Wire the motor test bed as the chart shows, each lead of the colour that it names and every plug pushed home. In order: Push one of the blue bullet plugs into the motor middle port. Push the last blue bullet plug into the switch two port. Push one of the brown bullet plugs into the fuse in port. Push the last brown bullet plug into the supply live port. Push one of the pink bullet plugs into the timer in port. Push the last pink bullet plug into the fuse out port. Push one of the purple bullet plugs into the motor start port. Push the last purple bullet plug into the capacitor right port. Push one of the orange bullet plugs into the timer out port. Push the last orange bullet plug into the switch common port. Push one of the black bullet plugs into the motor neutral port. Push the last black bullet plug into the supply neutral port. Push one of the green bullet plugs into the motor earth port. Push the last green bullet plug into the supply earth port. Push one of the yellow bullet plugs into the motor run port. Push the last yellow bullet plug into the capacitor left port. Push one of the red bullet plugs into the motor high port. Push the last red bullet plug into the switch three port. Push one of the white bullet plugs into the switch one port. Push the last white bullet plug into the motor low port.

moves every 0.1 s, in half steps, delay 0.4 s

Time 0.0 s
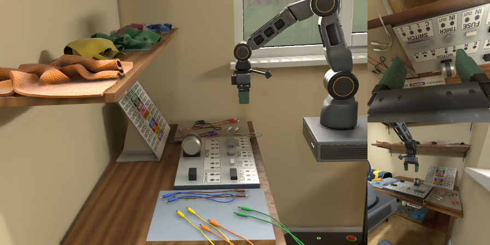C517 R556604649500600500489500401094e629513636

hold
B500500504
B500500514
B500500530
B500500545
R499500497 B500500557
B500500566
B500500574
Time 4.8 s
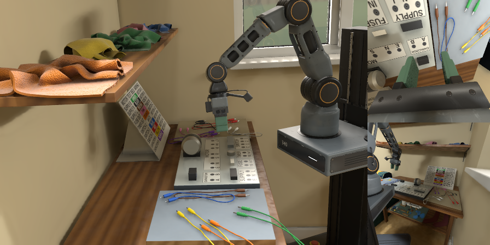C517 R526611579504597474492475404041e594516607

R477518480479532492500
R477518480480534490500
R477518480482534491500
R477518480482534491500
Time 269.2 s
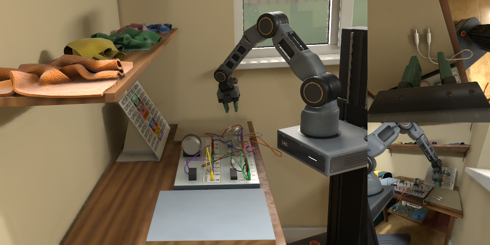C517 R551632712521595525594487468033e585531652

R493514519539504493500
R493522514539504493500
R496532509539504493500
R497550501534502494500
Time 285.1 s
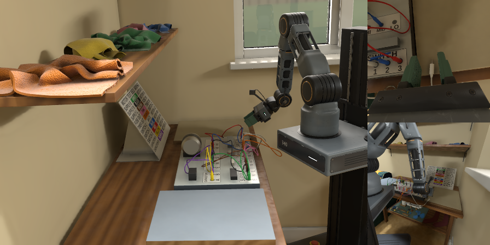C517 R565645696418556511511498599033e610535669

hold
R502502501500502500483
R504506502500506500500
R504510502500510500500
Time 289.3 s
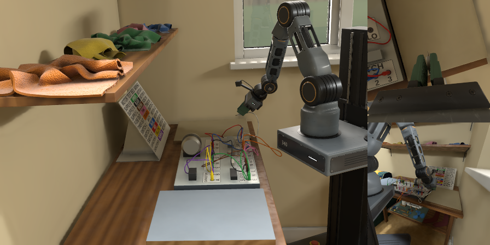C517 R558632704441573534520473594009e606522651

R479494483503496479500
R483492494505498485500
R483492494505498485500
R478492485501496480500
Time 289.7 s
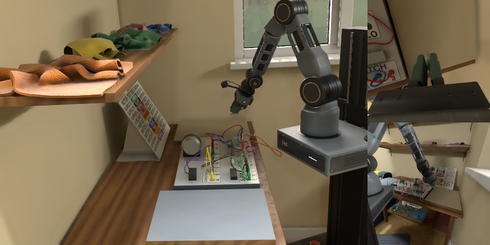C517 R550629700460583538509462592009e601519642

R472490475498494472500
R466488470497492465500
R464486469497492461500
R464486469494492462500
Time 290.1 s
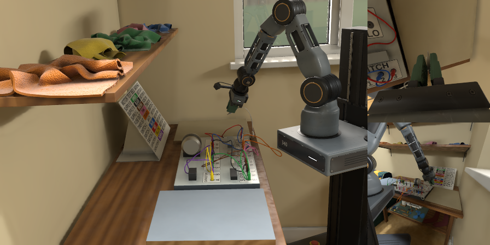C517 R547628697470586540502458591009e599519639

R464484469494492463500
R464486469494492463500
R466490470494490463500
R466496470491490464500
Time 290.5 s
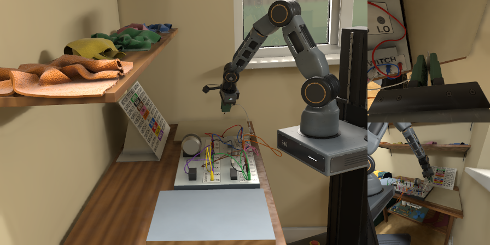C517 R540625691490592537488462592009e594520636

R467502468489492463500
R468510466489492463500
R469516464491490464500
R470526465490490466500
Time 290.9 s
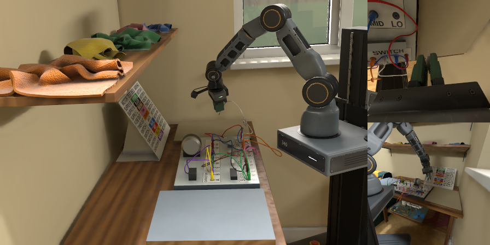C517 R532622685512594533472472592009e585523635

R472542466490492466500
R476558472490494471500
R486572484494496481500
R496568496497498492500
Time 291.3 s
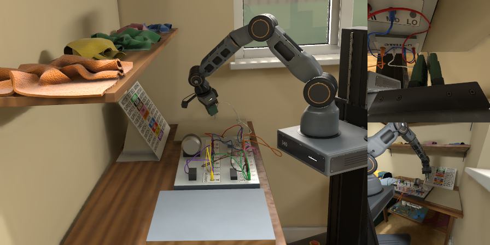C517 R526625678534590527461487591009e574531635

R502554501
R502532501
R502514501
hold
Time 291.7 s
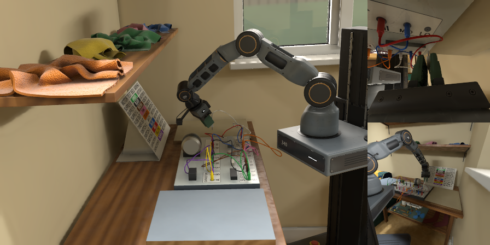C517 R522637673549584523457500590009e562545636

hold
hold
R500512504
R499524506497500501500
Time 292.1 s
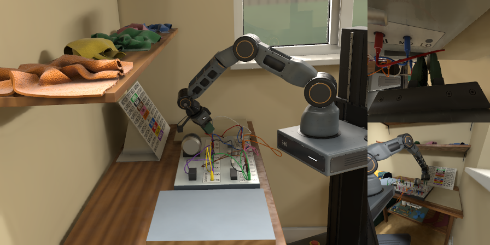C517 R522643673549584523456500590009e559549637

R500526504
R499518502
R500516500
R500514500
R500508500
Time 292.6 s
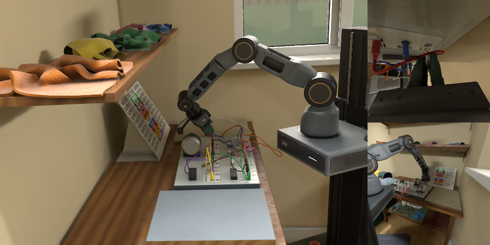C517 R521646674549584522457501590009e558551638

hold
hold
R500510500
R500516500
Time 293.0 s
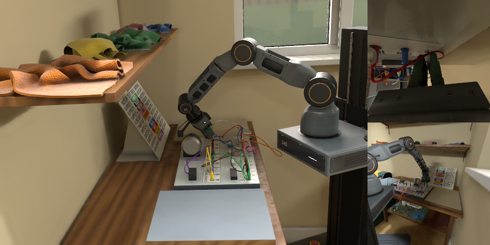C517 R521649674549584522456501590009e557553639

R500522500
R500520500
R500520500
hold
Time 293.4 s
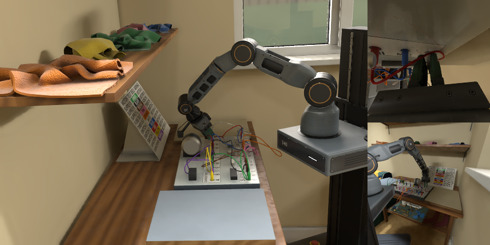C517 R521650674549584523456501590009e557554639

hold
R500504500
R500500500499500502510
R500500500499500502508
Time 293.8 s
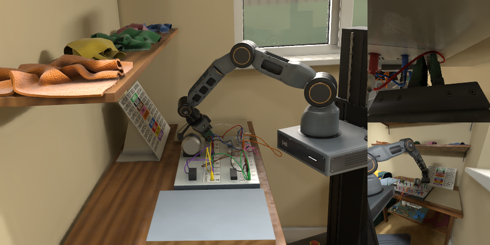C517 R521652674550584523456501590009e556556639

hold
hold
hold
hold
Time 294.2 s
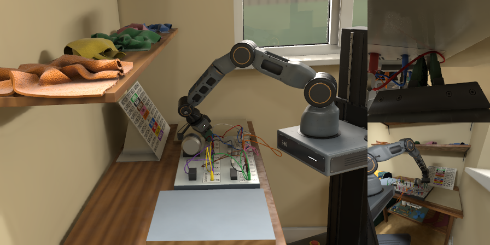C517 R521652674549584523456501590009e556555639

R500498500
R492486498
R483472498
R479448494502500501500
R482428491501500503500
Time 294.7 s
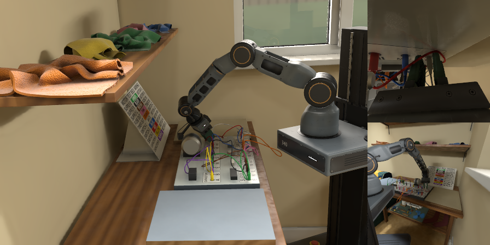C517 R521652674549584523456501590017e556555639

R489414490
R495416493499500502540
R494424495500500500540
R491434496499500497540
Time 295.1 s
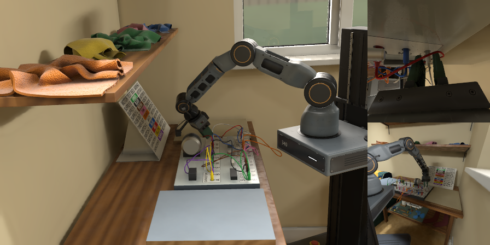C517 R519646674549584523456501590017e557553638

R490452497499500497540
R492468498499502497540
R496484498
R500496500501500498500
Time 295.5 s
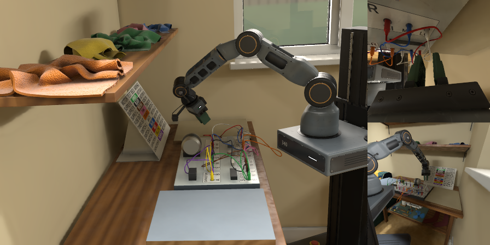C517 R517629672547585523456500590017e562544635

R500500500
hold
hold
hold
